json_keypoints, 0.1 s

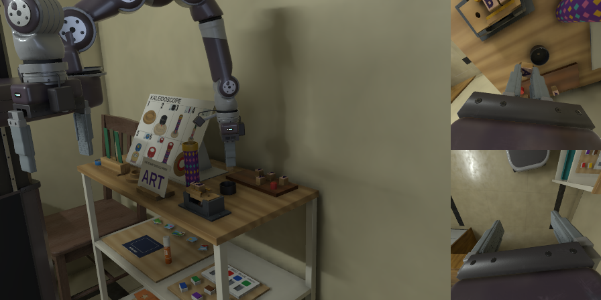R 344 -65 290, 0 0 -100, 0 100 0, 94. L 293 499 115, 1 1 -100, -65 76 1, 21. Base. Camera 938 -407 459, -57 78 -27, 81 58 -5
{"right": {"points": [344.3, -64.6, 409.6, 344.0, -121.9, 289.7, 344.0, -7.9, 289.5]}, "left": {"points": [292.3, 497.3, 234.8, 279.7, 514.5, 115.0, 306.2, 483.6, 114.7]}, "base": [0.0, 0.0, 0.000]}

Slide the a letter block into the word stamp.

{"right": {"points": [344.1, -64.9, 409.7, 343.9, -121.9, 289.7, 343.9, -7.9, 289.6]}, "left": {"points": [298.0, 459.0, 235.5, 294.1, 468.6, 115.5, 302.3, 450.4, 115.5]}}
